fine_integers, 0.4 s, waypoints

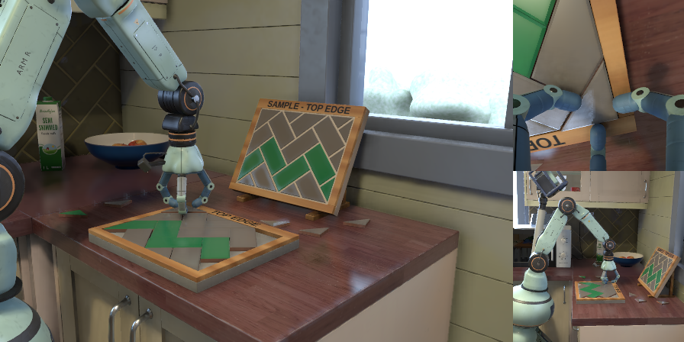R 400 32 29, 3 2 -100, 70 72 3, 37, tips 0 -28 133, 22 13 133, -22 12 133. Base. Camera -263 -803 359, 71 66 -22, 68 -73 1
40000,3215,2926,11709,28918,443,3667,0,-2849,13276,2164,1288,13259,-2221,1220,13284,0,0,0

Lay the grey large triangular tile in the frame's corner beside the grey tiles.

39969,3278,3883,11717,28908,432,4599,0,-3384,13331,2716,1592,13313,-2652,1610,13335,15,9,-1
